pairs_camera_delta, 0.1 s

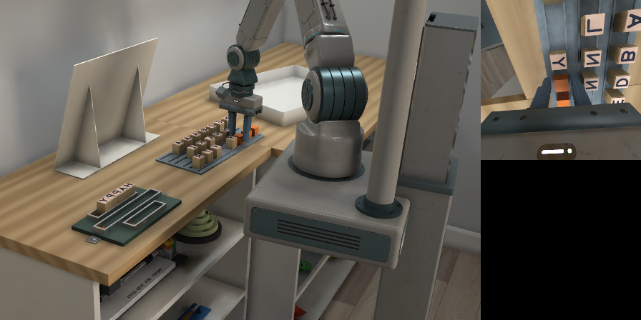R -3 -69 1828, -5 91 41, -85 -25 46, 33. Base. Camera 1505, 5 -91 -40

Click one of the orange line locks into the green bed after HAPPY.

position x=+0 y=+0 z=+0 grip=-15 | base forward=+0 left=+0 turn_left=+0.0
